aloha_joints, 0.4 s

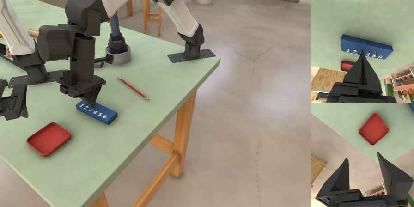R joints 0 21 78 78 89 -2, 397 -297 128, 7 2 -100, -4 100 1, 75. L joints 61 43 64 55 93 14, 294 -124 36, 20 -23 -95, 72 69 -2, 0. Camera 792 -89 451, -71 22 -67, 29 96 1
[1.065, 0.753, 1.117, 0.969, 1.631, 0.250, 0.00, 0.006, 0.363, 1.356, 1.355, 1.554, -0.035, 1.00]

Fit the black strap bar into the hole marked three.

[1.065, 0.749, 1.131, 0.957, 1.631, 0.250, 0.18, 0.006, 0.363, 1.356, 1.355, 1.554, -0.035, 1.00]
